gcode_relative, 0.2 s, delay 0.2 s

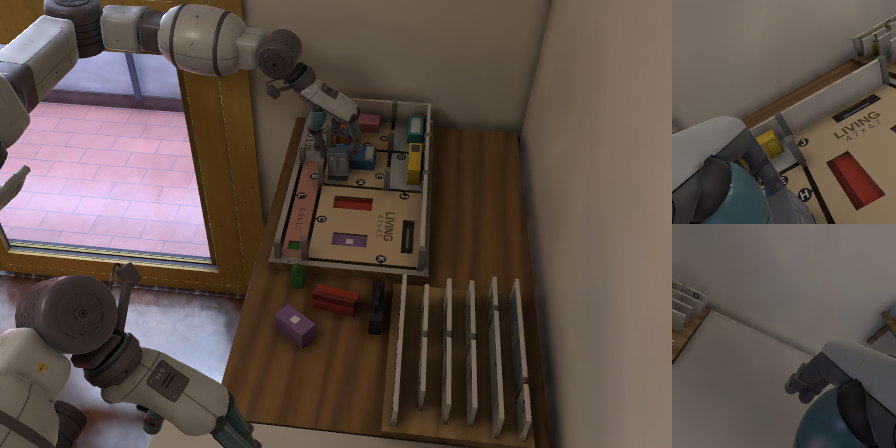R 651 -74 250, 0 -1 -100, 100 -5 0, 119, tips 21 -14 152, 30 130 154, 6 130 155. L 549 744 76, 8 -8 -99, -98 -21 -6, 24, tips 22 -28 153, 22 -88 155, 9 -56 79. Base. Camera 947 -425 1042, -23 68 -70, 95 33 0

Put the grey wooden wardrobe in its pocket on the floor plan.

T2 G91 G1 X-0.9 Y-0.3 Z-5.2 A0.0 B0.0 C0.5 S8.9
T2 M100 (thumb) -0.1 3.6 0.3
T2 M100 (index) -0.9 -3.5 0.6
